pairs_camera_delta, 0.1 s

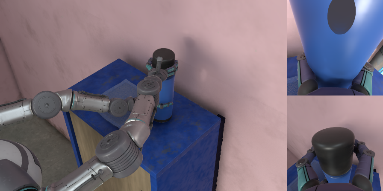R 61 -102 1123, 28 -57 77, 96 20 -20, 66, tips 0 -40 96, 8 37 97, -8 37 97. L 74 4 1232, 93 -20 30, 36 61 -71, 62, tips 0 37 96, 8 -36 98, -8 -36 96. Camera 2088, -6 -75 -66

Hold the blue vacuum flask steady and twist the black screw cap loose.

R: position x=+0 y=+2 z=-1 rotation rx=+0.6 ry=-10.6 rz=-9.9 grip=-14 thumb thumb_x=+0 thumb_y=+13 thumb_z=+1 index index_x=+0 index_y=-10 index_z=+0 middle middle_x=+0 middle_y=-10 middle_z=+0 | L: position x=+0 y=+0 z=+0 rotation rx=-0.3 ry=+0.3 rz=+0.0 grip=-15 thumb thumb_x=+0 thumb_y=-40 thumb_z=-9 index index_x=+0 index_y=+33 index_z=-2 middle middle_x=+0 middle_y=+39 middle_z=-8
